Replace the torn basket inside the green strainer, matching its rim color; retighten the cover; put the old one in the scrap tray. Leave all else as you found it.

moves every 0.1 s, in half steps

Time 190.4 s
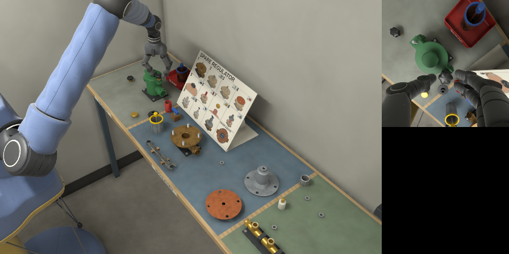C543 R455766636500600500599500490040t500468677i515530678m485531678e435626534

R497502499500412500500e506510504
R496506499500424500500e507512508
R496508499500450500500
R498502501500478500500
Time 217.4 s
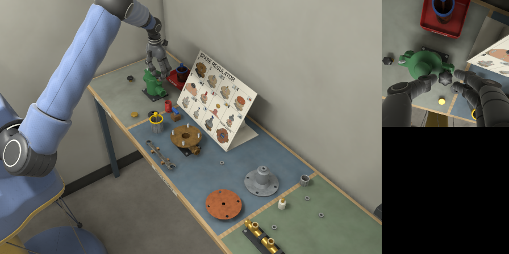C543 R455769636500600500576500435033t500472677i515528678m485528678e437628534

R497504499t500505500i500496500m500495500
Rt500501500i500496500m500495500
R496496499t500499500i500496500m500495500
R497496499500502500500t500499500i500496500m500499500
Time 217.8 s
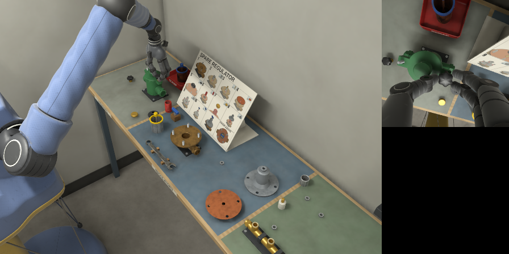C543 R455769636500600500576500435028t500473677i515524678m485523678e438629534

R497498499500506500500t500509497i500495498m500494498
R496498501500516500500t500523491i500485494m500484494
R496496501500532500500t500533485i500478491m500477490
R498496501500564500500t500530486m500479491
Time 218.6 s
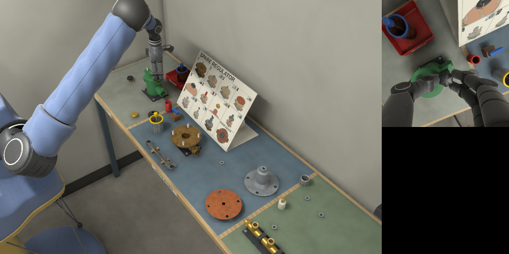C543 R455769636499600500498500400021t500477676i515522677m485519677e450637532

R497496499499606498500
R497496499500606500500
R497496499500606500500e535540499
R497496499500604500500
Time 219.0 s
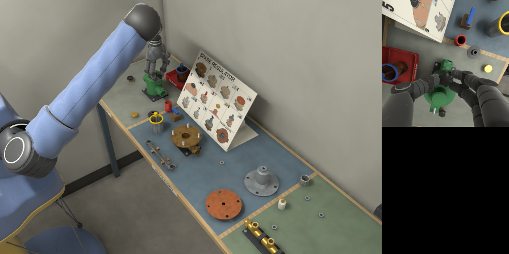C543 R455769636500600500427500432020t500477676i515522677m485519677e458645530

R497496497499604498500
R497496497499604498500e526540502
R495496497500602500500
R495496497500600500500e522538503
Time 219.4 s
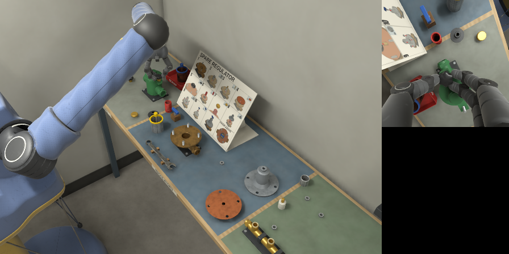C543 R456769636500600500400500503020t500477676i515522677m485519677e464653529

R495496497500600500500
R493496498499600498500
R494496500500600500500e515534508
R494496500500600500500
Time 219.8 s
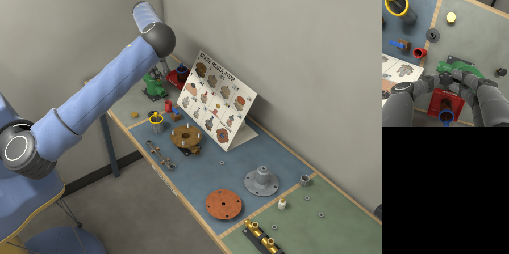C543 R456770636500600500429500570020t500477675i515522677m485519677e469660529

R494496500500600500500
R494496500498596501500e511530509
R494496500498564501500
R490496501499526498500i500467485m500475489
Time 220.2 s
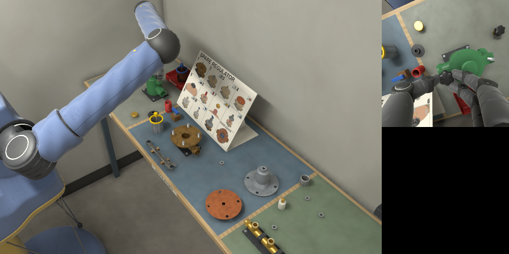C543 R456770636499600500484500599018t500478675i515522677m485516676e472665529

hold
hold
R488496502498538501500e496506508
R488496502498572501500e490496509
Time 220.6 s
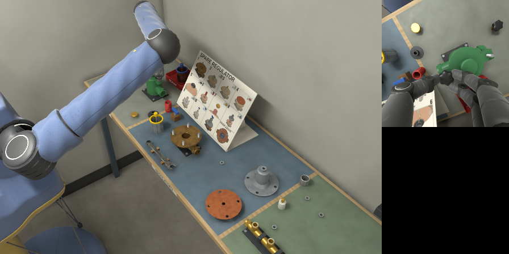C543 R456770636500600500497500600018t500478675i515522677m485516676e472665529

R488496502500556500500e492494507
R486496502500524500500
hold
hold
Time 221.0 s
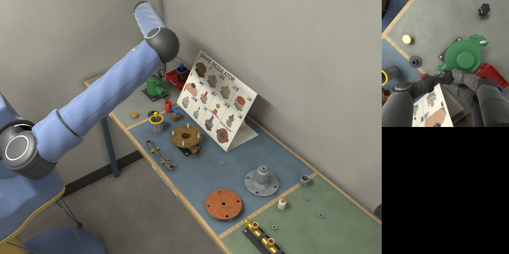C543 R456770635500600500520500598019t500478675i515522677m485516676e471664529

Rt500532484i500473488m500481491
Rt500513495i500489496m500492497
Rt500499500i500501500m500501500
Rt500498500i500502500m500502500
Rt500497500i500503500m500502500
Rt500498500i500504500m500502500
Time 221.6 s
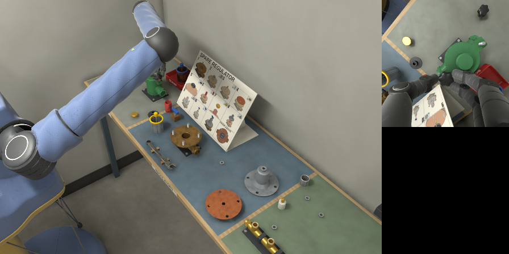C543 R455769636500600500522500598028t500473676i515525677m485521677e471664529

R494498502t500493500i500507500m500511500
Rt500492500m500513500
Ri500507501m500512500
Rt500498501i500508502m500505501
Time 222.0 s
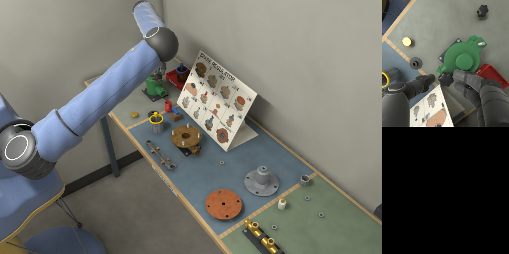C543 R455769636500600500522500597043t500465676i515528677m485533677e471664529

R496498501i500508502m500500501
R496484501i500508502e489482504
R494466502500498500500t500501500e475458502
R484450509500486500500e454434506
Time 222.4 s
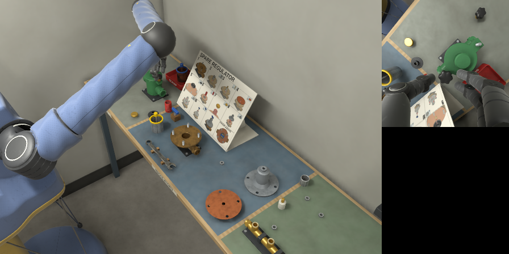C543 R455765636500600500521500598046t500466677i515536679m485532678e469659529

R473450519500470500500i500498500e445436518
R455464537500448500500i500496499e442458535
R441488550500426500500e441480552
R435498559500416500500e441492559
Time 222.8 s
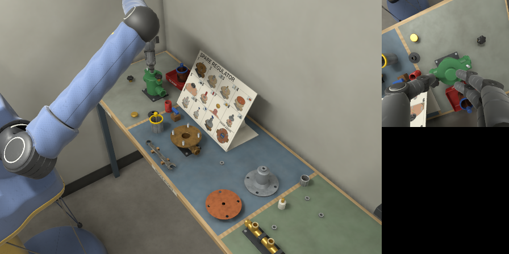C543 R445759645500600499477500597044t500466677i515533678m485532678e456648536

R432498557502416499500e442498561
R432500557502416499500e436496556
R432502555502416499500e430494556
R430508558502414499500e426496557
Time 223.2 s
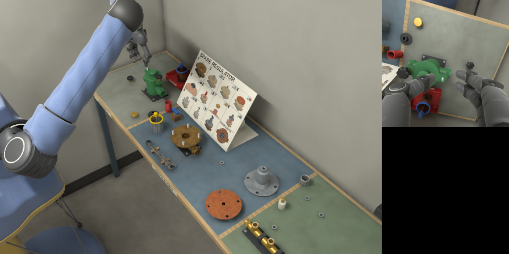C543 R431760658500600500423500564044t500466677i515532678m485532678e441645547

R432518557500414500500e426502557
R432532557500416500500e428514559
R436544556502418499500e447536559
R442558548502428499500e470558556
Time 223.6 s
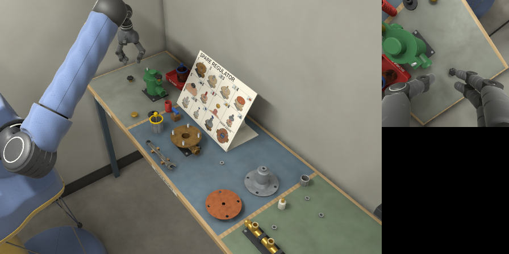C543 R417768670500600499400500507044t500466677i515532678m485532678e426648560

R450566539503440501500e487572552
R464566526503456501500e496566541
R480562515502474499500e503558530
R489554506502488499500e516558522
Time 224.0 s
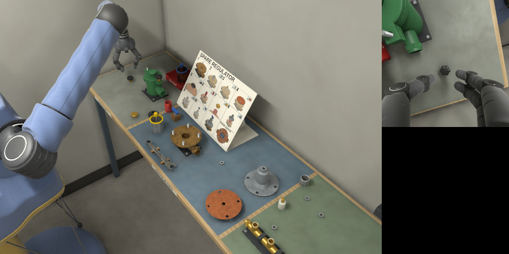C543 R410783676500600500402500479044t500466677i515532678m485532678e424660569

R496546501e518552517
R499534498
R499522498
R497512499
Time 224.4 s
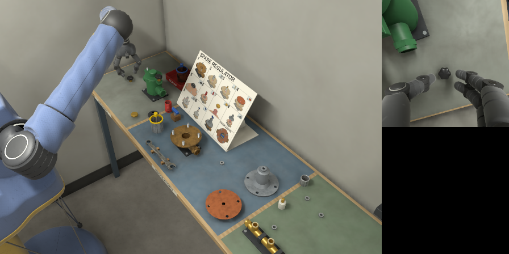C543 R410790676500600500402500478044t500466677i515532678m485532678e427667570

hold
R499498498
hold
hold
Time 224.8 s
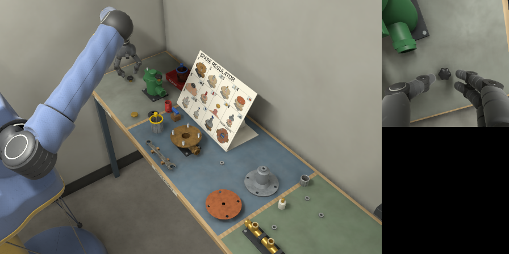C543 R410791676500600500402500478044t500466677i515532678m485532678e428668570

hold
hold
R500508500500496500500
R502520499500490500500
R502526499
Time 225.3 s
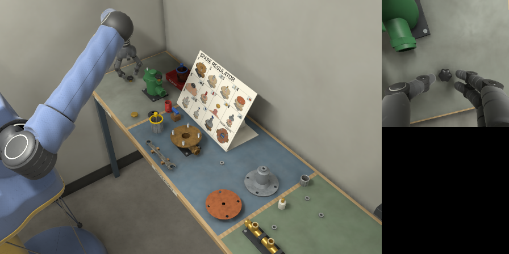C543 R411794676500600500403500474044t500466677i515532678m485532678e428669571

R502524499500496500500e506532511
R500520500e509536510
R499516498e509530508
R497506499e504520507
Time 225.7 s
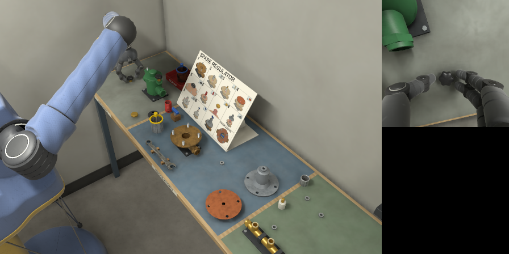C543 R411798676500600500404500473044t500466677i515532678m485532678e430674572

Re498514507
hold
hold
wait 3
R499498498
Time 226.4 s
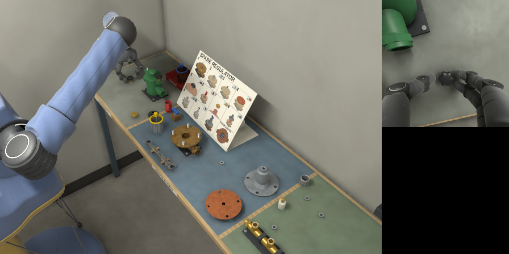C543 R411798676500600500404500473044t500466677i515532678m485532678e430675572

hold
hold
hold
Rt500506500i500495500m500495500
hold
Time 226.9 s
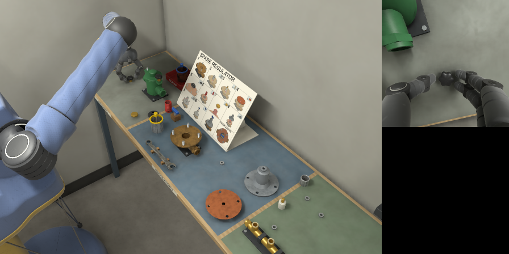C543 R411798676500600500404500473039t500469677i515530678m485530678e430675572

Ri500495500m500495500
Rt500506500i500495500m500495500
Rt500506500i500495500m500495500
Rt500506500i500495500m500495500
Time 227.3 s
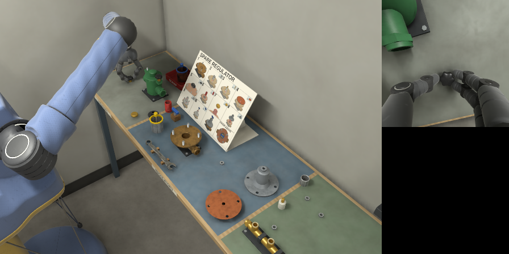C543 R411798676500600500404500473027t500475677i515525678m485525678e430675572

Rt500501500i500495500m500499500
Rt500508497i500495498m500494498
Rt500524489i500483493m500481493
Rt500538479i500472487m500470487
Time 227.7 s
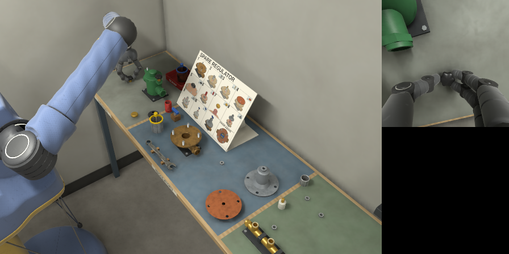C543 R411798676500600500404500473023t500478676i515523677m485523678e430675572

R497490499t500541477i500468486m500467485
R497476499m500467485
R499454498
R499436498t500538479i500468486
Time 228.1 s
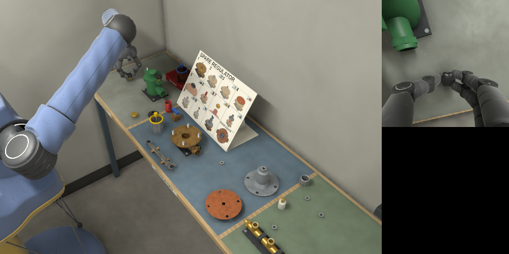C543 R412792676500600500404500473021t500479675i515522677m485523678e430672571

R499418498500494500500
R501406496500484500500
R510410493499464498500
R517430488499438498500e474440483
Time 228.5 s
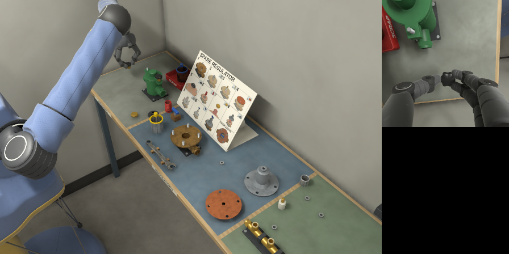C543 R413774675500600500411501454021t500479675i515522677m485523678e427660567

R522450484498422501500e477446482
R524462482498418501500e481452481
R524470482500418500500e484458482
R524474484500418500500e484462482
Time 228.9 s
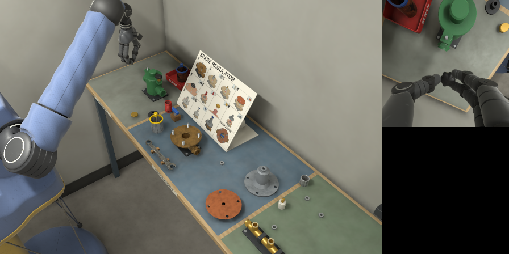C543 R419766671500600500454500411021t500479675i515522677m485523678e423648562

R524476482500416500500e482464485
R522478483500416500500e482466485
R522482483500418500500e481470487
R524484484500418500500e480472490
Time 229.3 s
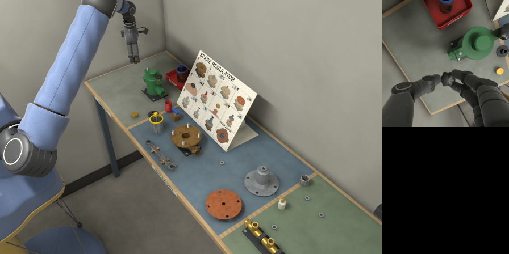C543 R424762668500600500516500401021t500479675i515522677m485523678e419639557

R524482484500418500500
R522484483500418500500
R522484483500418500500e491484490
R522486483501420502500e499490492
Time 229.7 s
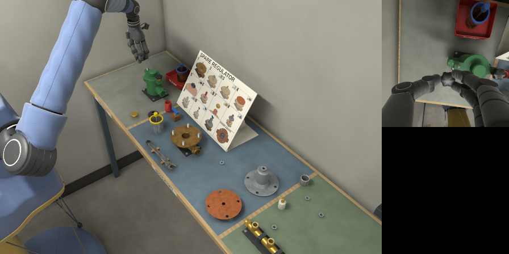C543 R429760664500600500570500429021t500479675i515522677m485523678e415632554

R522486484501420502500e508496491
R520488485500420500500e509498495
R522490484500422500500e511500494
R520490485500422500500e515502493
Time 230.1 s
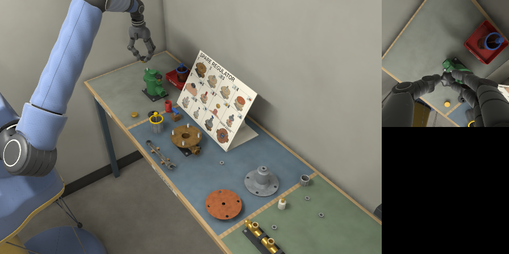C543 R435758661500600500598500481021t500479675i515522677m485523678e416629550

R520494483500422500500i500468485m500466484e511502496
R520502485500424500500e516506499
R517510488500434500500e523514501
R508516493499462498500e525522507
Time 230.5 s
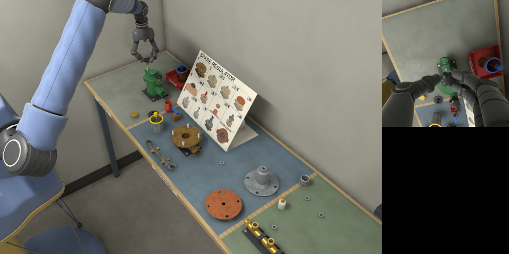C543 R439759658500600500595500532021t500479675i515522677m485523678e420629548

R501514497499488498500e519522508
R496508499e515520508
R496502499500500500500e513516506
Re506510506
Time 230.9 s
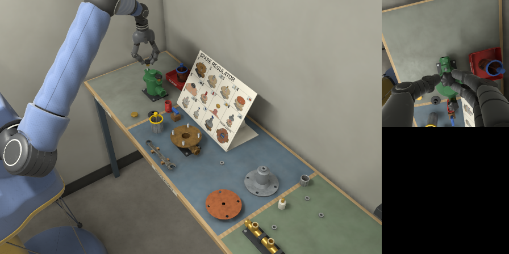C543 R439761658500600500594500534021t500479675i515522677m485523678e424632548

hold
hold
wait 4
R496496501
hold
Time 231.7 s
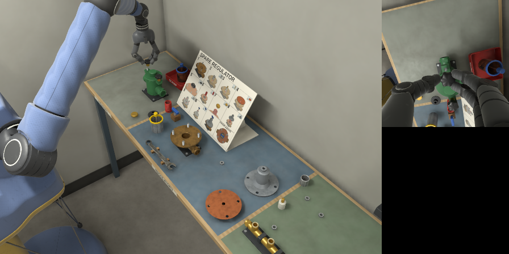C543 R439761658500600500594500534021t500479675i515522677m485523678e424632548

hold
R491504505
R485510511
R487512511
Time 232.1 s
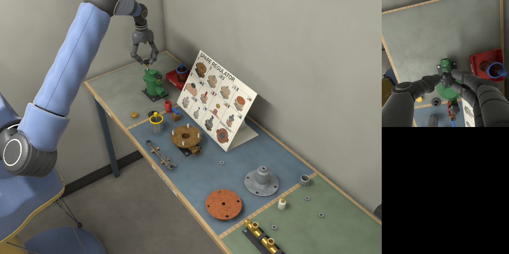C543 R437763660500600500594500534021t500479675i515522677m485523678e423633550

R494512506
R498510501
R497510499
R497510499
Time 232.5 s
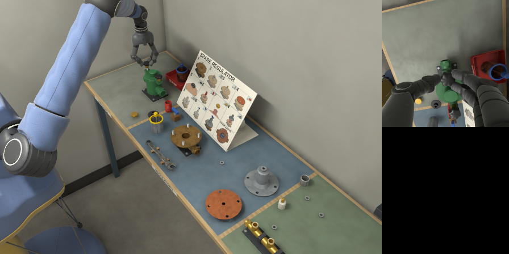C543 R437766660500600500594500534021t500479675i515522677m485523678e423634551

R497510499
R497510499
R496510501
R496504501t500537480
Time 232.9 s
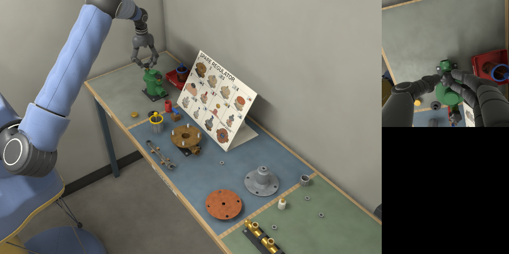C543 R437768660500600500594500534021t500478675i515522677m485523677e424636552

hold
hold
R496500501500514500500e521522506
R497500503500534500500e537534505
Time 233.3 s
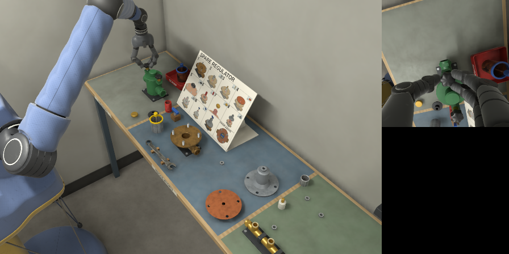C543 R437768660501600500596499526021t500478675i515522677m485523677e425637552

R495500504501564502500
R496500506501590502500
R496500506500594500500e526536510
R496500506500588500500
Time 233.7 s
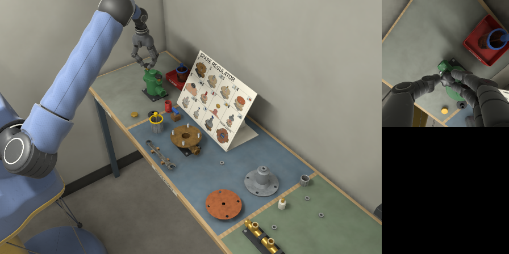C543 R438768661501600500594499465021t500479675i515522677m485523677e433643552

R496500506500590500500
R497500505501598502500
R497500505501602502500
R497500505500604500500
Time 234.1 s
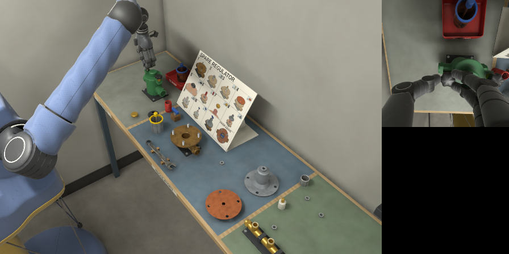C543 R438768661500600500547500412021t500479675i515522677m485523677e440650552

R497500505500606500500
R495500504502606499500
R497500503502606499500e527542506
R497500503502606499500
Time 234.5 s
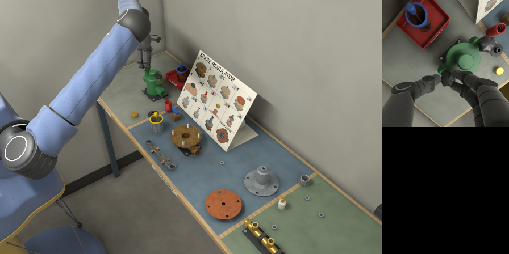C543 R439768661500600500470500405021t500479675i515522677m485523677e446658553

R495500504502604499500
R495500504500604500500
R495500504500604500500e515538508
R494500502502602499500
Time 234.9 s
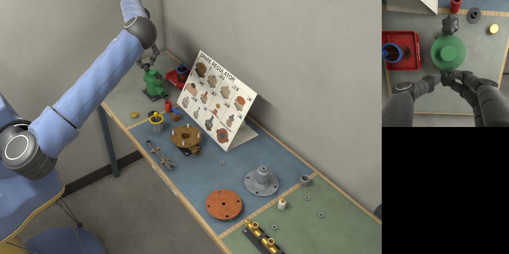C543 R440768660500600499412500452021t500478676i515522677m485523677e451666553

R494500502502602499500
R494500502502602499500
R492500502499600498500e507532508
R493500504499598498500e501522508
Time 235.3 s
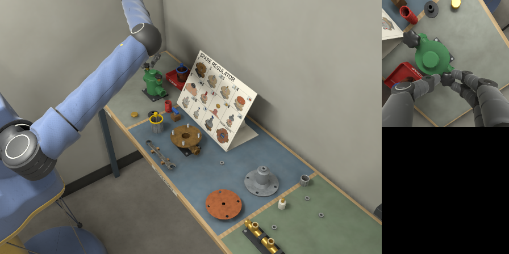C543 R440768659500600500403500525021t500478676i515521677m485522677e455672553

R493500504500596500500e500514506
R492500502502596499500t500540477i500470487m500469486e501508504
R492500502502596499500e499504504
R493500504500596500500e497506505
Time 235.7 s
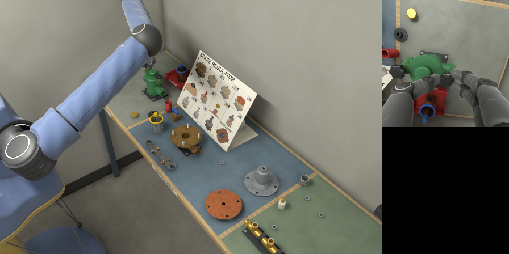C543 R439768659500600500443500582021t500478676i515521677m485522677e456673552

R493500504500596500500e496508508
R493500504500596500500e498508507
R492500502500596500500e497506505
R493500504500596500500e496504506
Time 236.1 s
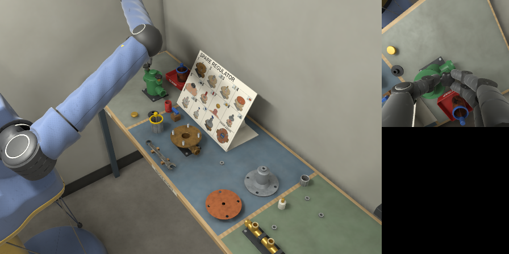C543 R439768659500600500511500599021t500478676i515521677m485522677e456673552

R491500505499596498500e496508506
R491500505499580498500e496510508
R493500504500544500500e497506505
hold
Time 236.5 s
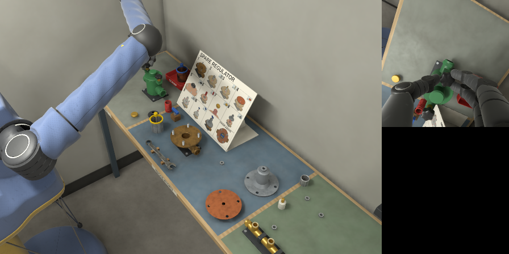C543 R438768659500600500554500584021t500478676i515521677m485522677e456673553

R494500502500502500500
hold
hold
Rt500526488i500482493m500480493e495500504
R495498504t500505498i500497499m500496499e490492503
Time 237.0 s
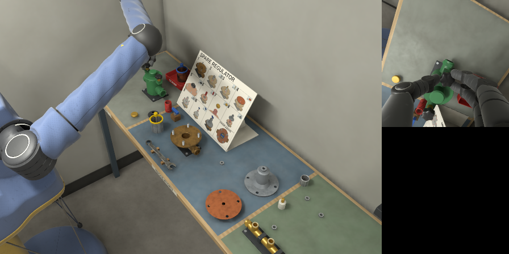C543 R438768659500600500554500584021t500478676i515521677m485522677e455672553

R495496504t500499500i500501500m500501500e489488504
R494494502500496500500t500498500i500502500m500502500e490490503
R497488503500478500500t500498500i500504500m500504500e493498504
R501484504500454500500t500495500i500506500m500505500
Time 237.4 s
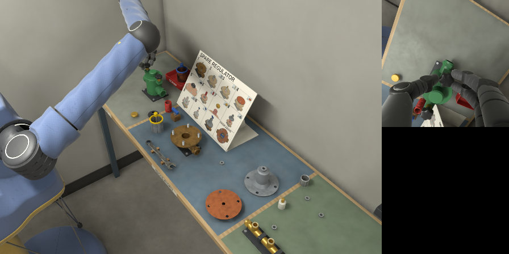C543 R438767660500600500548500588028t500474676i515523677m485525678e454669553

R501486502500428500500t500494500i500506501m500506500
R500492500500410500500t500495500i500505501m500504500
R497496499500400500500t500497500e482474502
R497496499500398500500t500499500
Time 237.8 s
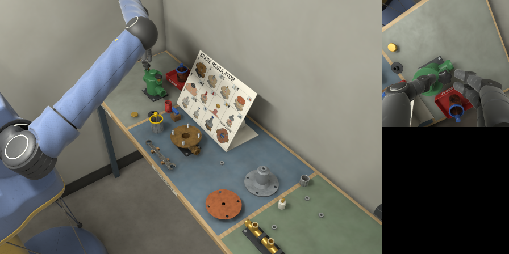C543 R439766660500600500487500599040t500468676i515529678m485530678e451664552

R498496501500398500500i500501500
R498498501500400500500t500501500e476472503
R498498501500400500500
R497496499500396500500
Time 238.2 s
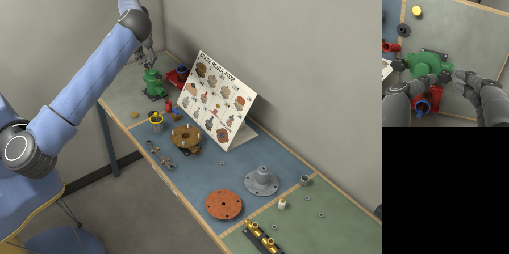C543 R439766660500600500422500563040t500468676i515530678m485530678e447657552

R497496499500394500500e472470503
R498496501500394500500
R498496501500394500500
R496498499500392500500e466468505
